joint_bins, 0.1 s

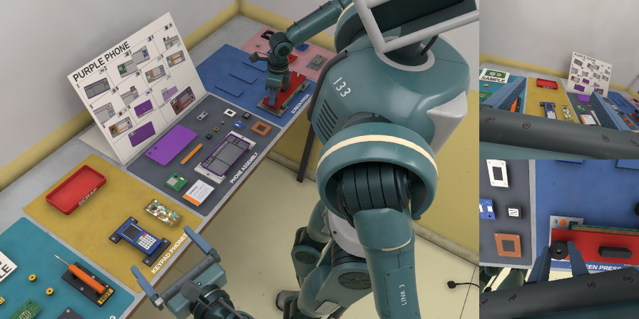R joints -32 82 -7 111 67 -58 -152, 271 -441 54, -1 0 -100, -4 -100 0, 29. L joints -30 23 32 123 -72 51 -62, 379 309 268, 80 -59 -7, -58 -80 12, 110. Torso joints 509. Base. Camera 197 677 993, 10 -65 -75, -97 -22 6

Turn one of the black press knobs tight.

127 122 134 128 125 122 169 46 128 128 128 128 128 128 128 255 128 128 128 128
